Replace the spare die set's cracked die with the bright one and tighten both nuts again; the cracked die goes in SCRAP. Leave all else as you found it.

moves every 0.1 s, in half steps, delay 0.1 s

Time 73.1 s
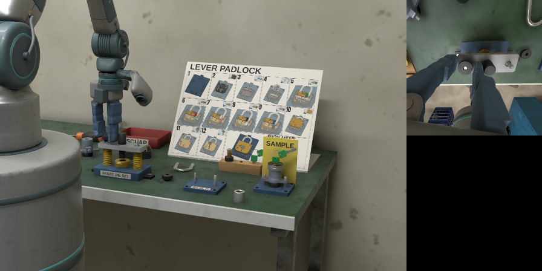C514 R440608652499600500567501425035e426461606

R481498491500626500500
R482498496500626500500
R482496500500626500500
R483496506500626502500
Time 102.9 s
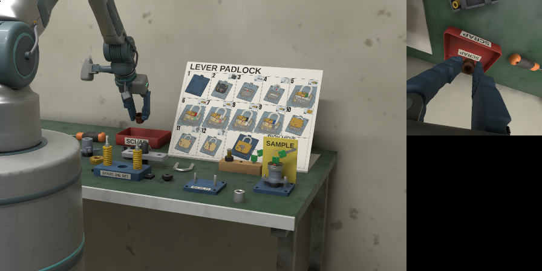C514 R449610727511588546403500525025e426488628

R511558534
R509560523
R505550511
R500532500
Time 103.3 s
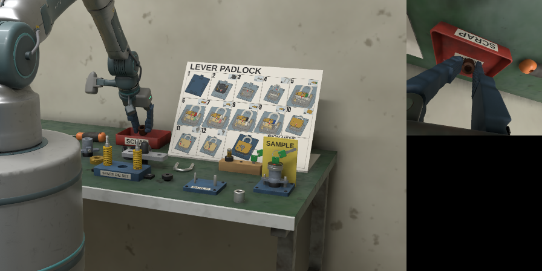C514 R450622732511588546403500525025e427500633

R500518498
hold
R501500496
hold
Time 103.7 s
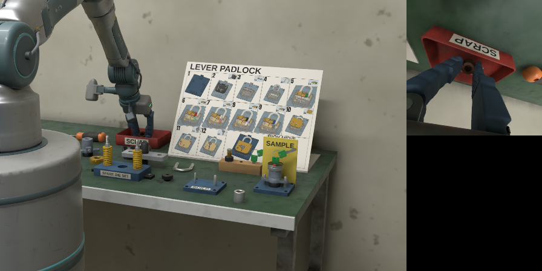C514 R450625732512588546403500525025e427502634

hold
hold
R500496498
R500494498
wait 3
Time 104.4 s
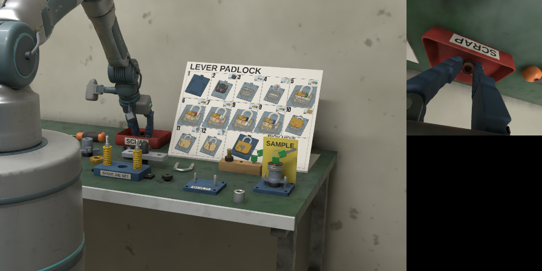C514 R450624733512588546403500525025e427502634

R500496498500500500510
hold
hold
hold
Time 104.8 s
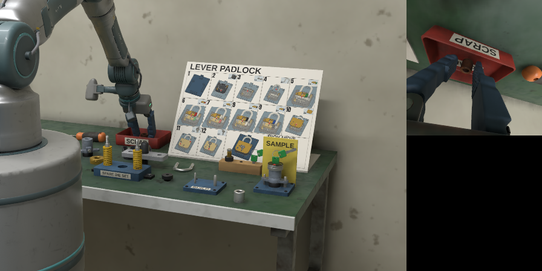C514 R450624733512588546403500525035e427502634

R500494498
R498478498
R497458494
R507434477498494498500
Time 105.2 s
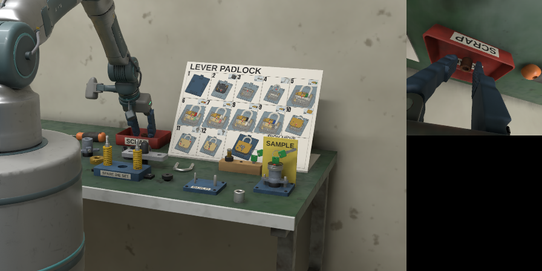C514 R450621733512588546403500525035e427500633

R520424456496486497500
R536428432495478495500
R544444413491472495500
R552458400489468494500
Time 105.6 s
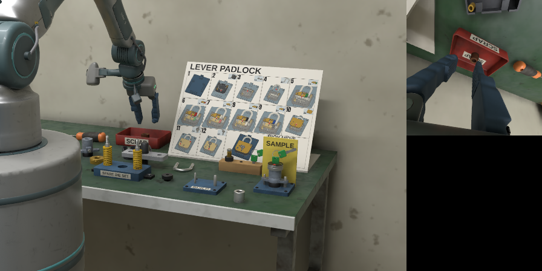C514 R456608721508589545401504511035e431485624

R554466398489468494500
R555474395491468495500
R553478394491468493500
R555482393489470492500
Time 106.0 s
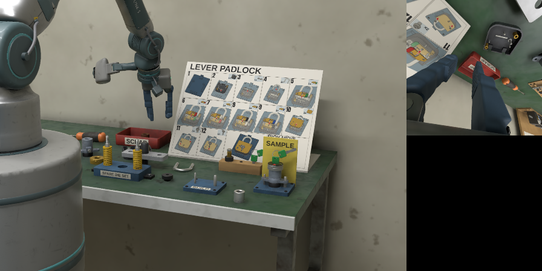C514 R467602700503591541401509488035e438474614

R555486395487470492500
R555490393487470494500
R555490393487468494500
R557490391487468492500
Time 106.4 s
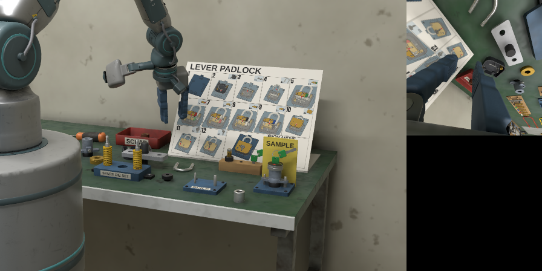C514 R478599680499594534407512466035e445467604

R555494391487470492500
R555496393487470492500
R555498393487470494500
R557498393485470494500
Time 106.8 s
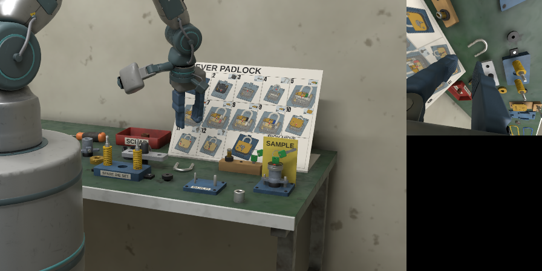C514 R490598658498596526417513446035e451463594

R557502391485470494500
R555504393485468492500
R555506393485468492500
R555506393485470494500
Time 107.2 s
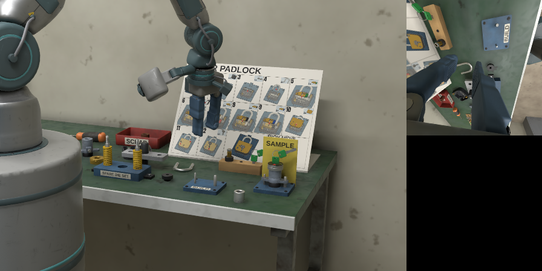C514 R503599635497599516434510426035e458462586

R557510393485470494500
R557514393485470494500
R555518393485468494500
R555526396487468494500
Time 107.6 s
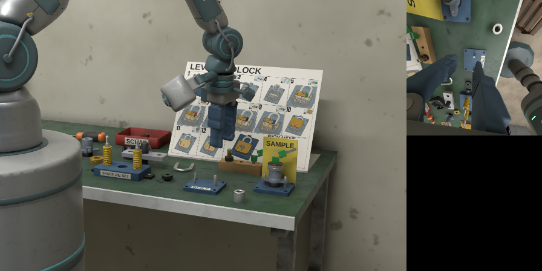C514 R513602616498600508449506414035e465463578

R552536402487470494500
R541550423488478496500
R527556447492486497500
R512548473
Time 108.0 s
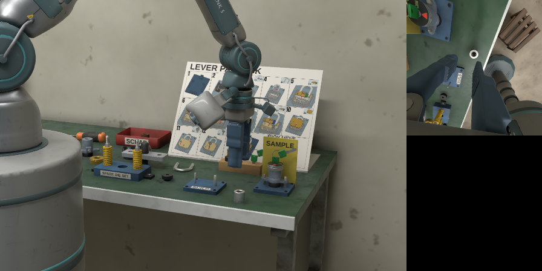C514 R522611600499600501464501407035e473469574

R503532490
R498514500
hold
hold
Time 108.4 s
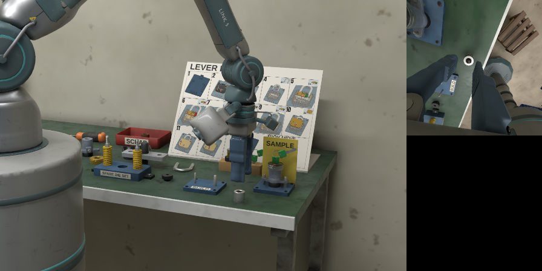C514 R523616599500600501465500406035e476472575

hold
hold
hold
R496498499
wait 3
R496512499
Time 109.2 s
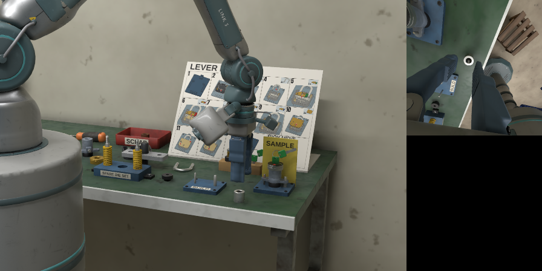C514 R523616599500600500465500406035e476472575

R496530499
R494544499
R496544499
R498534502
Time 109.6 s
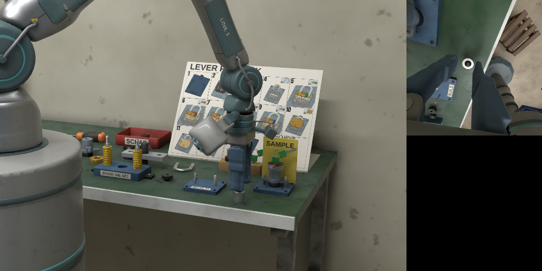C514 R522624599500600500465500406035e479477577

R499520504
R497508504
hold
hold
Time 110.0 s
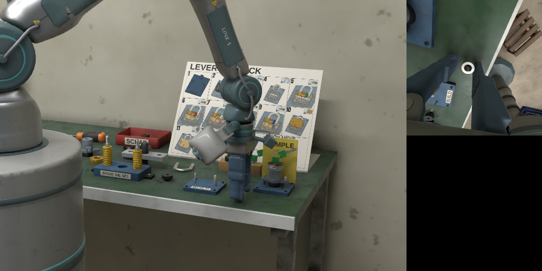C514 R522627600500600500465500406035e480480578

R498496500500500500482
hold
hold
hold
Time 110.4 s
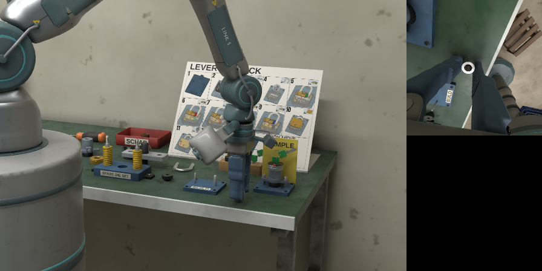C514 R522627600500600500465500406025e480480578

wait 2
R498480498500500500490
R494458499500500498500
R477434503501500494500
R454422510501500492500
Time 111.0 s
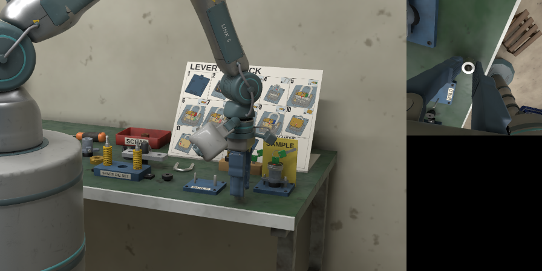C514 R522622600500600501465501406024e476474577

R431424519503500490500
R415434529505500491500
R408448538505500491500
R405458543505500493500
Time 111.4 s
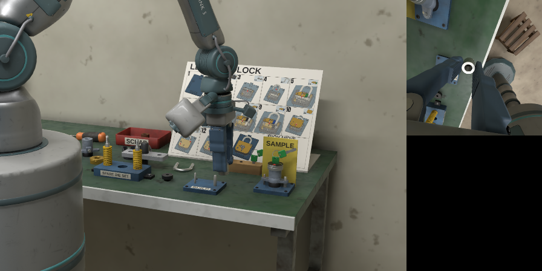C514 R508608604508600503465506407024e461460577

R403466547505500497500
R402470551506500499500
R404472555
R403476557504498503500
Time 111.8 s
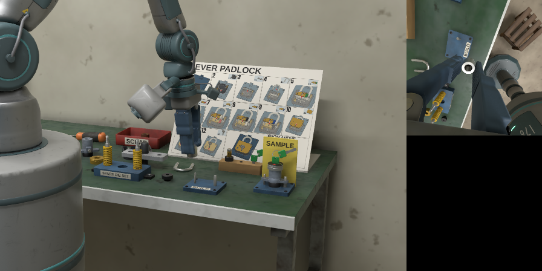C514 R489601614512599507465510407024e447452580

R403480561501498506500
R404484564499498508500
R406490566497500510500
R408494568494500511500
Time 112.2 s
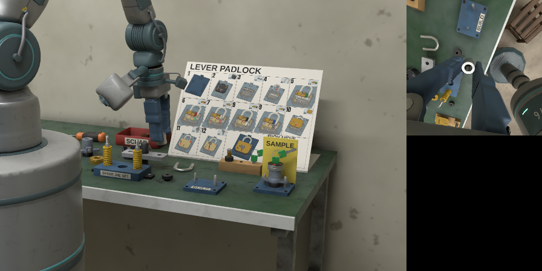C514 R469598626509599506465509407024e436450586

R412502571492500513500
R417512573490500513500
R430532571488500513500
R447552565486500510500
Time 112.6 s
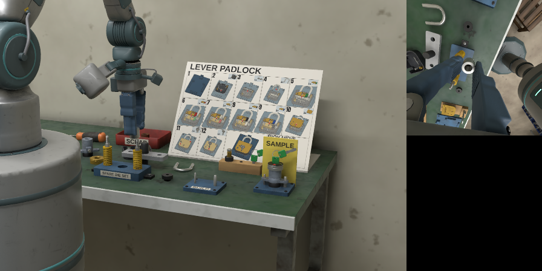C514 R452599640502600499465500407024e430455597

R469574546486500510500
R486584526487500508500
R497572510
R500550502
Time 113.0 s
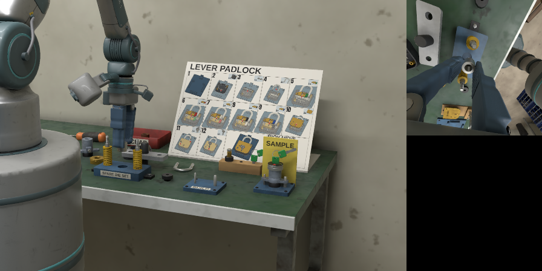C514 R446616649495599488465487407024e432469612

R500524498
hold
hold
hold
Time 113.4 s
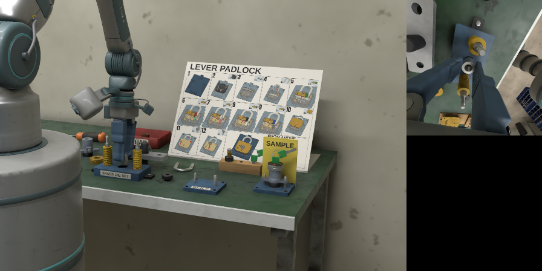C514 R446620649496599489465488407024e433471614

hold
hold
R503498496
hold
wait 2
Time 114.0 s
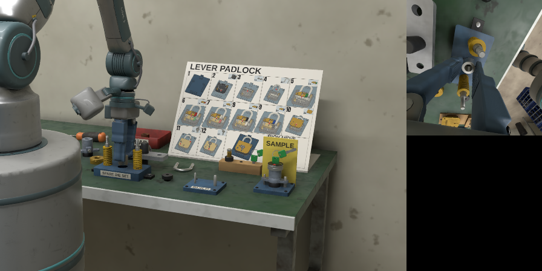C514 R447620649496599489465488407024e434471614

hold
R498500500
R496504499
R496506499
R498506498
R502504500
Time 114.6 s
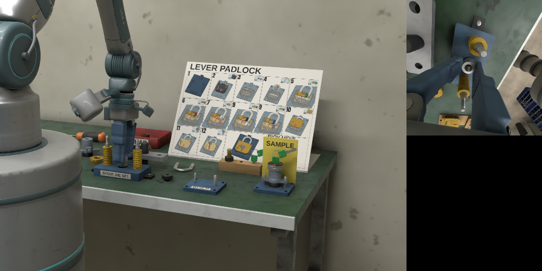C514 R446621649496599489465488407024e433472615

R502502502
R502502502506500497500
R500502498513500494500
R498504498517500494500
